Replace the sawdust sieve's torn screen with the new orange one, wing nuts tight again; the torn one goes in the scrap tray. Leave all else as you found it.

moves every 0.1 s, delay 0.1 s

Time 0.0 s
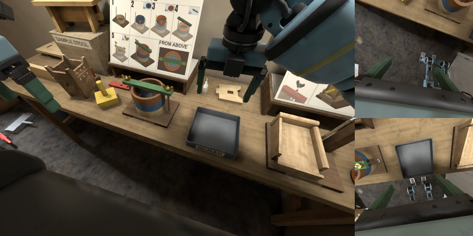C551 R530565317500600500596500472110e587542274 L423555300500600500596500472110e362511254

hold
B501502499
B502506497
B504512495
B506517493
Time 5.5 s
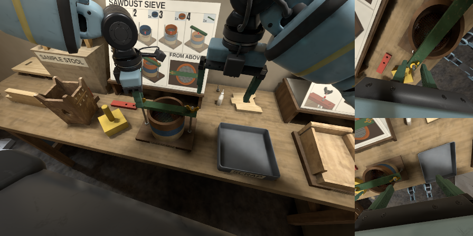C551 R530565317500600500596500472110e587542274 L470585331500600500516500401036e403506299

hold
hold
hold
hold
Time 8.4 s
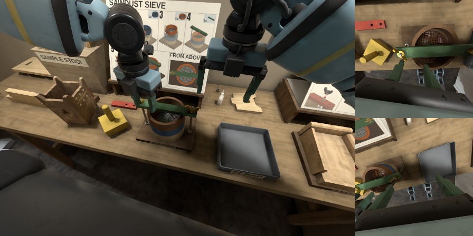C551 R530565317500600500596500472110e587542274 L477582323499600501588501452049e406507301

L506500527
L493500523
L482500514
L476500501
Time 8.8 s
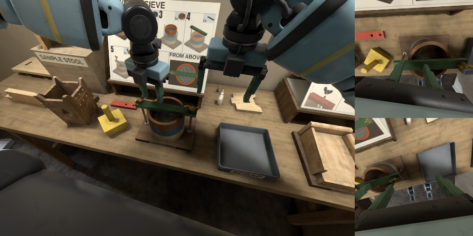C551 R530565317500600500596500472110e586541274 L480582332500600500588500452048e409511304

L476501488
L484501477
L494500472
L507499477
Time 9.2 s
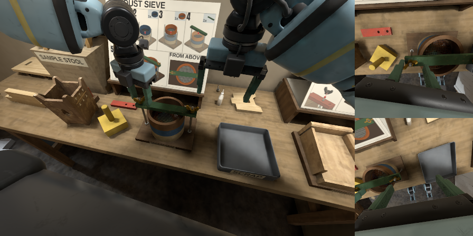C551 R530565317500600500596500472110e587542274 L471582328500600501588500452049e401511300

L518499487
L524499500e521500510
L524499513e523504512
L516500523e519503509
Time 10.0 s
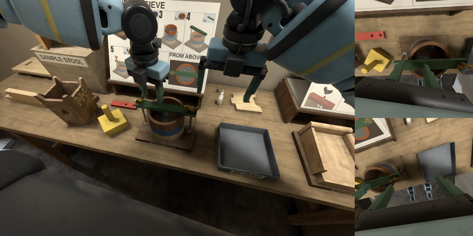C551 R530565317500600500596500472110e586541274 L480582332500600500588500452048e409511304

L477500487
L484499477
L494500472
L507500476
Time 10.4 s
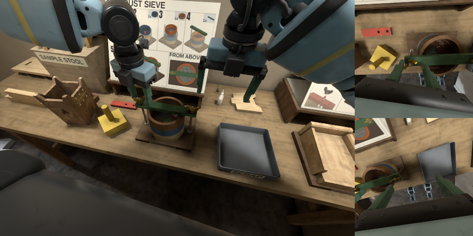C551 R530565317500600500596500472110e587541274 L471581328500600501588500452049e401511300

L518500485
L524500500e520500510
L523499514
L516499524
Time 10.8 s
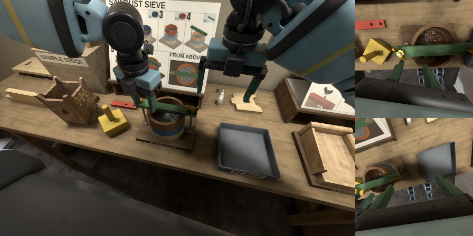C551 R530565317500600500596500472110e587542274 L477582322499600501588501452049e405510302

L506499528
L493499523
L483500513
L477500500
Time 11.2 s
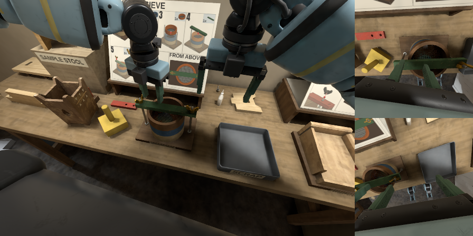C551 R530565317500600500596500472110e586542274 L480581332500600500588500452048e409511304

L477501488
L483501478
L492501472
L506500476
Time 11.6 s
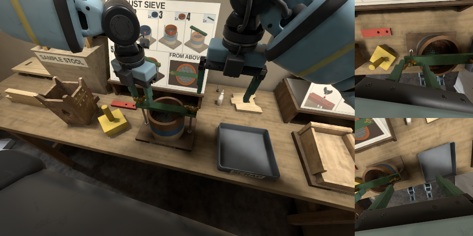C551 R530565317500600500596500472110e587542274 L472581328500600501588500452049e401511300

L517499486e512498505
L523499500
L523500513
L516500523
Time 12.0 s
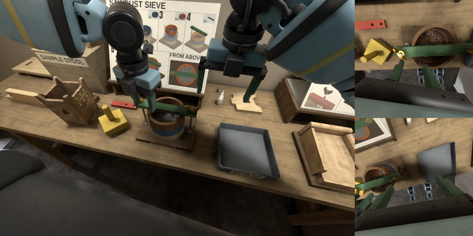C551 R530565317500600500596500472110e587542274 L476582322499600501588501452049e405510302

L507500528
L494500523
L482500513
L477499500
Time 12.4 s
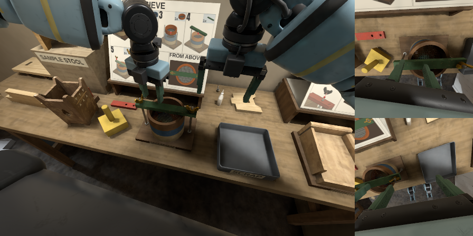C551 R530565317500600500596500472110e586542274 L480581332500600500588500452048e410511304

L478500490
L482502493
L486504499
L493505502
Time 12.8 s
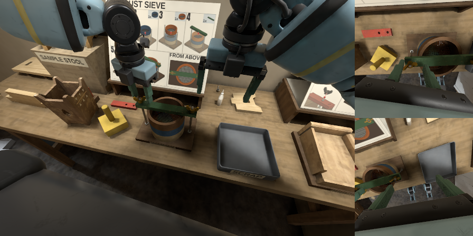C551 R530565317500600500596500472110e587542274 L471582331500600501588500452049e402511301

L499506501
L501504500
hold
L500500499
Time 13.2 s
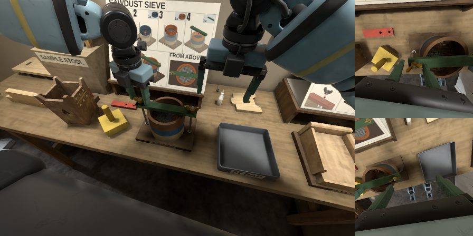C551 R530565317500600500596500472110e587542274 L470584331500600501588500452049e401512301

hold
L500500500500500500460
L500500500500500500460
L500500500500500500460
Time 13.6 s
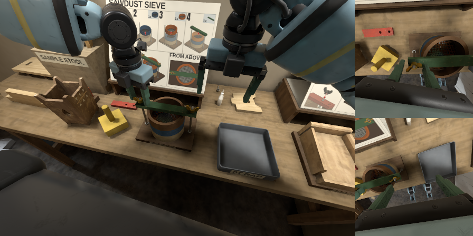C551 R530565317500600500596500472110e587542274 L470584331500600501588501452040e401512301

hold
hold
hold
L500500500500499500500
L500498500500493500500
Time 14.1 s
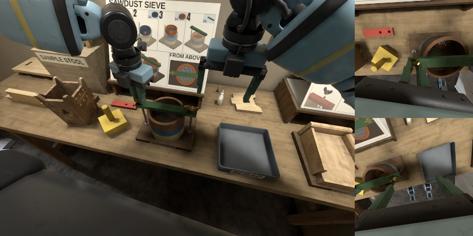C551 R530565317500600500596500472110e587542274 L470584331500600501588501452015e401512301

L500496500500486500500e500501500
L500493500500484500500e499499499
L500491499500487500500
L500488499500492500500
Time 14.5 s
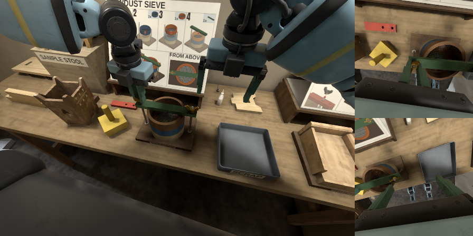C551 R530565317500600500596500472110e587542274 L470582331500600501595501468015e400512301

L500489500
L500492500
hold
L500500500
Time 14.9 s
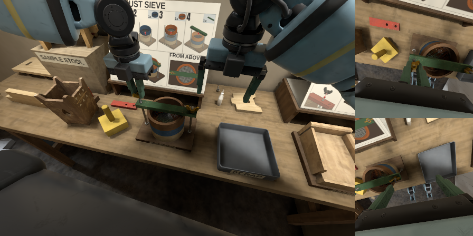C551 R530565317500600500596500472110e587542274 L470578331500600501597501474015e400510300

hold
R499500500500500500460 L499500499
R494503501500503500460e496496502 L494496495500498500500
R487507503500506500460e494491502 L487493488500495500500
R478512505500508500460e489487503 L476494478500491500500
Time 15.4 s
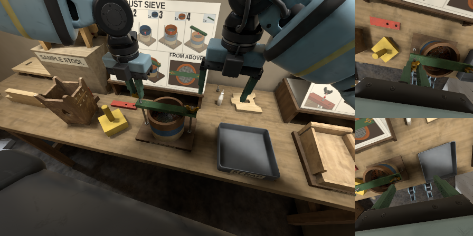C551 R529566317500600500595500470092e586541274 L469577330500600501597501475015e399509299

R473515506500511500471e483485505 L467498470500488500500
R472516506500512500500e481485505 L462504465499487500500
R474514506501511500500e483485503 L463510465499487500500
R481510505501509500500e485492503 L472524474500489500500
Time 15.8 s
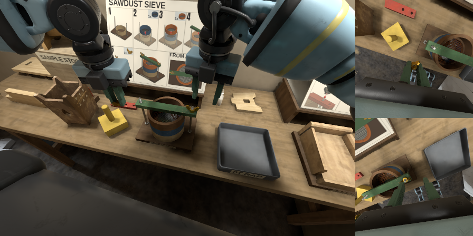C551 R520571319500600499591499458048e579535276 L458576320500600501599500489015e384512289

R487506503500506501500e489499502 L481539483500493500500e487515491
R494503502500503501500 L491548492499497500500e493518501
L499552497e501520510
L500554498e506519513
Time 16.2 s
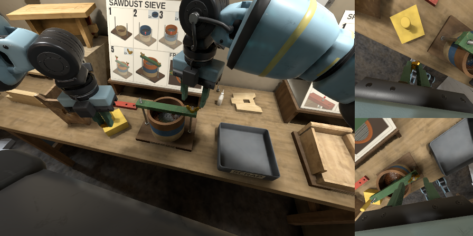C551 R513575321500600500585500447048e575533277 L447588310500600501600500503015e375520285

L500549499e506516512
L499539499
L499528500
L500520501
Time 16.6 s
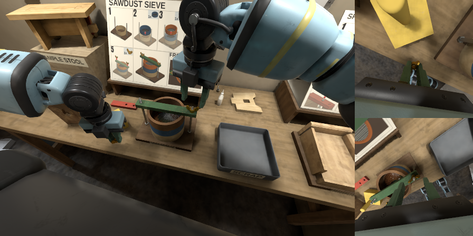C551 R512575321500600500585500447048e575533277 L447611309500600500600500503015e378527290

L500514501
L500507500
hold
hold
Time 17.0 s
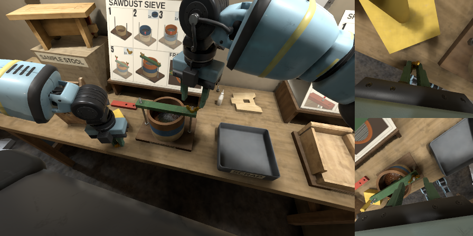C551 R512575321500600500585500447048e575533277 L446619309500600500600500503015e380529292

hold
hold
R511506503 L500500500500500500521
R520513506
R516517504
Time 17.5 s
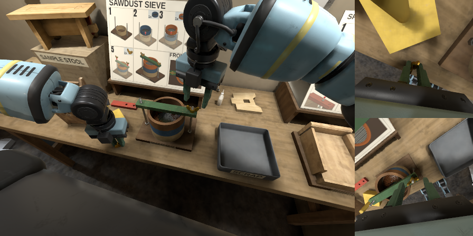C551 R516577322500600500585500447048e576534277 L447619309500600500600500503025e380529292

R504516500 L500498500
R491510493 L499489500
R484503486 L499478501
R489500479 L500467501
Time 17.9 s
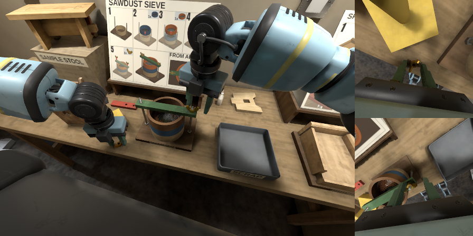C551 R516582321500600501585500447048e579537277 L446616309500600500600500503036e379529291

R492499470 L500460500
R501499469 L499456497
R517498485 L499456497e494489489
R524500503 L501457500e496491491
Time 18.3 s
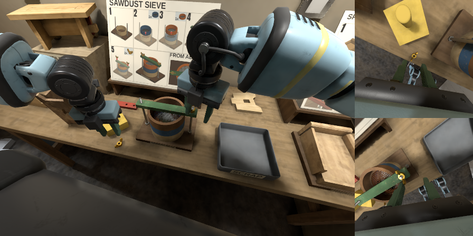C551 R517582312500600501585500447049e583537276 L447598310500600501600500503036e376523287

R524500516 L501458503500503501500e498489493
R515499524 L500463507500514501500
R505499528 L500469511500524500500
R490500522 L500479513499530500500
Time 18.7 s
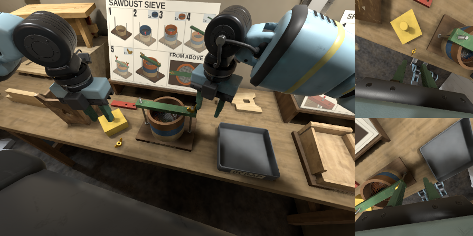C551 R524582319500600500585500447048e587538274 L446581311500600501599500489036e374518283

R480500512 L500488513499533500500
R476500498 L501494513500534500500
R478500485 L501497514501533500500e505502506
R486499476 L501499514501533500500e505504507
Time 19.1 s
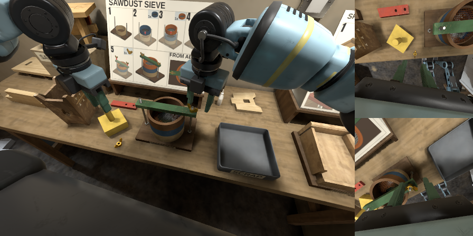C551 R516582322500600500585500447048e578537277 L447575317500600500582500443036e376516284

R495499472 L501500514500534500500
R508499478 L502500514500534500500
R519499489 L502501513500533500500
R523499502 L502500513501533500500
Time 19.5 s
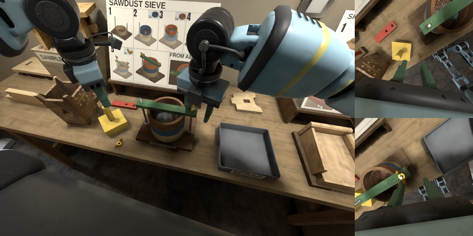C551 R516581312500600501585500447049e582537276 L447575323501600500544500410036e379517287

R523499513 L501500513501533500500
R516500522 L500500513500532500500
R506501527 L500499512500529500500e505504506
R492500522 L501500510500523500500
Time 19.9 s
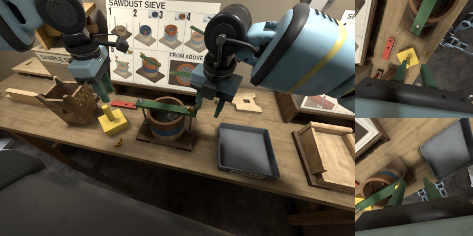C551 R524581319500600500585500447048e587538274 L447575329501600500496500400036e381517289

R481500513 L500501506500515500500
R476500499 L500500503501507500500
R476500486
R484500477
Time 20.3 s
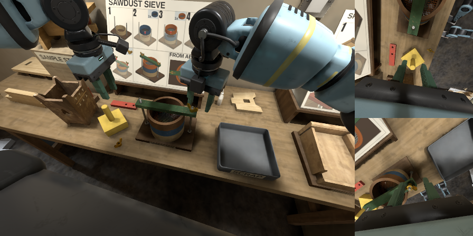C551 R517581322500600500585500447048e579537277 L448575331501600500477500403036e382518290

R494500473
R508500479
R518499488
R524499501 L500500500
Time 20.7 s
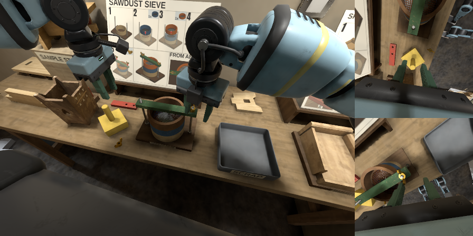C551 R516581312500600501585500447049e582537276 L448575331501600500477501403036e382518290

R524499513
R516500522
R506501527
R493501523
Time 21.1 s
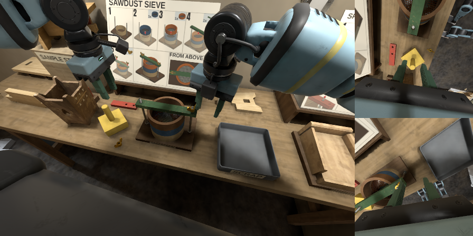C551 R523581318499600500585500448048e587538274 L448575331501600501477501403036e382518290

R482500514
R476500500
R476500487
R485500477e502496499
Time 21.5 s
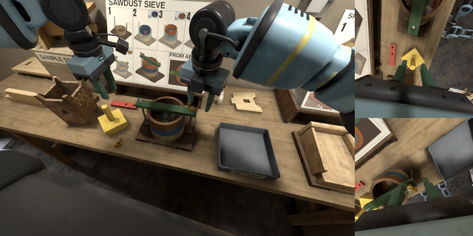C551 R516581322500600500585500447048e579537277 L448575331501600500477501403036e382518290

R494500472
R508499477
R518499486
R524499500
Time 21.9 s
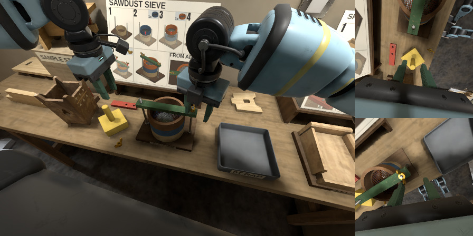C551 R515581313500600501585500447049e582537276 L448575331501600500477501403036e382518290

R525500512
R517500522
R506500527
R493500524
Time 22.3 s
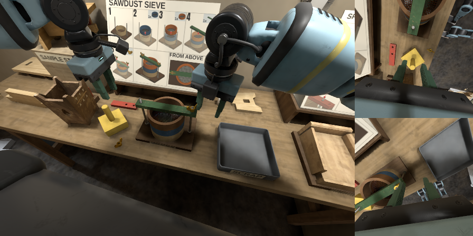C551 R524581318500600500585500447048e587537274 L448575331501600501477501403036e382518290

R483500514
R479500500
R478500490
R481502493
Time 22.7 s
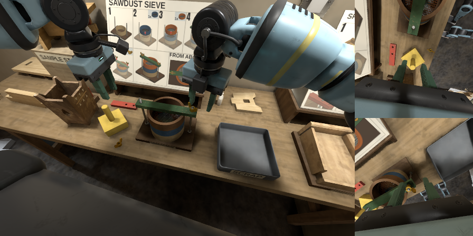C551 R519581322500600500585500447048e580537276 L448575331501600500477501403036e382518290

R486504500
R494506503
R499506501
R500504500
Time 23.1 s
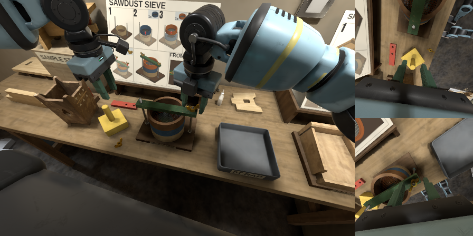C551 R513583321500600500585500447048e576537277 L448575331501600500477501403036e382518290

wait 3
R500500500500500500460
R500500500500500500460
R500500500500500500460
hold
hold
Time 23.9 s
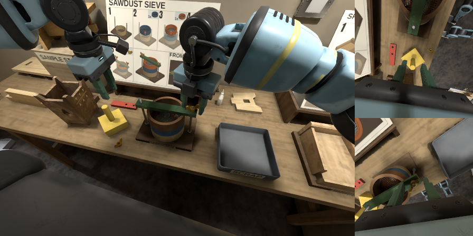C551 R513583321500600500585500447048e576538278 L448575331501600500477501403036e382518290

R500500500500500500460
R500500500500500500473
hold
hold
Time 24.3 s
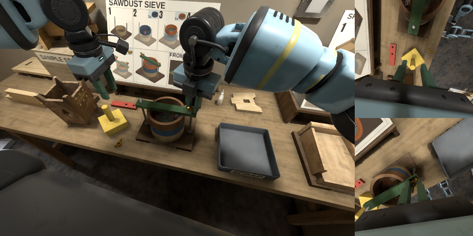C551 R513583321500600500585500447015e576538278 L448575331501600500477501403036e382518290

hold
R500499499500496500500
R500497499500488500500
R500494499500484500500
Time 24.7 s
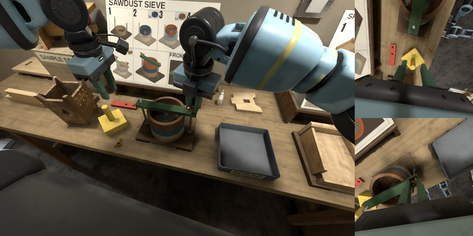C551 R513583321500600500586500449015e576538277 L448575331501600500477501403036e382518290

R500491500499485500500
R500489500499490500500
R499488500500495500500
R499490500
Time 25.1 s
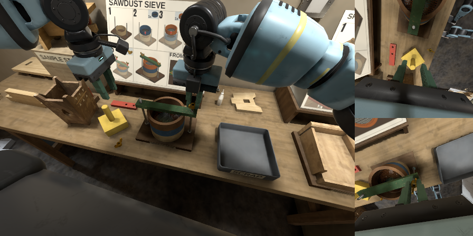C551 R513579321500600500595500469015e575536277 L448575331501600500477501403036e382518290

hold
R500499500
hold
hold
R502496492 L509500499500500500514
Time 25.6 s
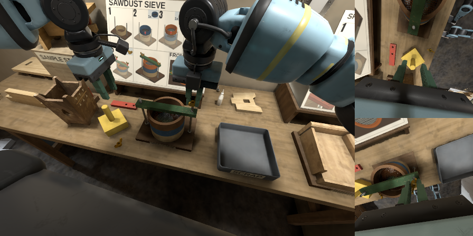C551 R512577321500600500595500470015e575535277 L448575331501600500477501403036e382518290

R505493482500499500500 L519500498
R508495470500497500500 L531500496
R511500459500497500500 L540500496
R512506452500496500500 L547500496e535491520
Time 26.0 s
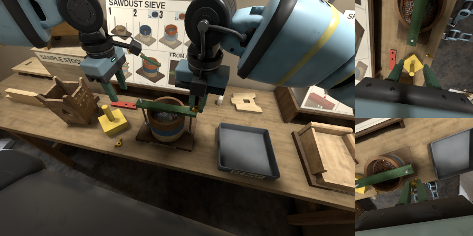C551 R515575311500600500596500472015e580534276 L458576330501600500477501403050e387515294

R511513453499496500500 L549501496
R508529465499497500500 L548504496
R506544478 L544507497
R503551490499499500500 L530519498
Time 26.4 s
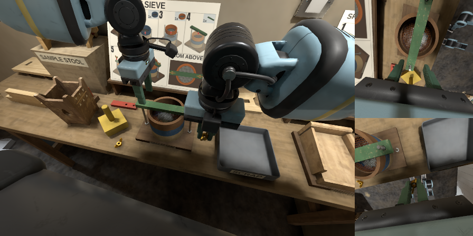C551 R519584294500600501597500477015e591539272 L479577328500600500477501403050e404511302

R500552498 L515530499
R498550501e501525498 L504528500
R498547501e499522498 L500519500
R500538501 L500510500
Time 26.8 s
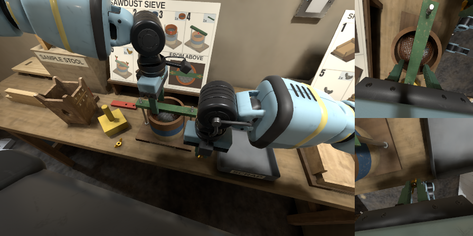C551 R519607293500600500597500477015e593551271 L485587327501600500477500403050e413513306

R501527500
R500518500
R500512500
R500506500
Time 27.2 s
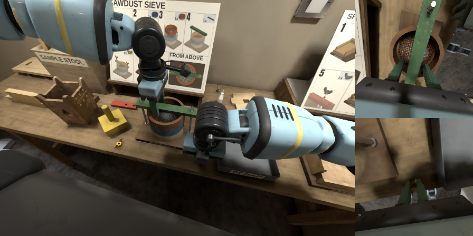C551 R519618293500600500597500478015e593558270 L485589328501600500477501403050e413514307

hold
hold
R500501500500500500527 L500500500500500500460
L500500500500500500460
L500500500500500500460
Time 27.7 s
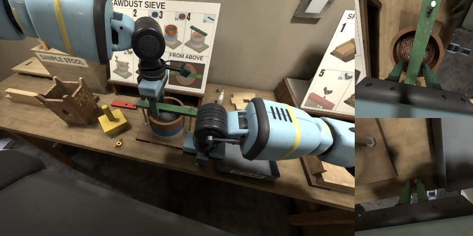C551 R519619293500600500597500478019e593559270 L485589328501600500477501403045e413514307

L500500500500500500470
hold
hold
R500494499 L500495500
R500484499 L500487500e499499499
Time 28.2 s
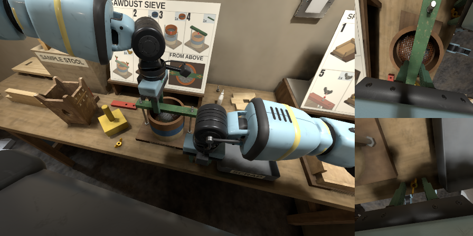C551 R519619293500600500597500478042e593559270 L485589327501600500477501403027e413514307

R500472500 L500480500
R501461501 L500478499
R501456500 L496473500
R500455499 L489466501
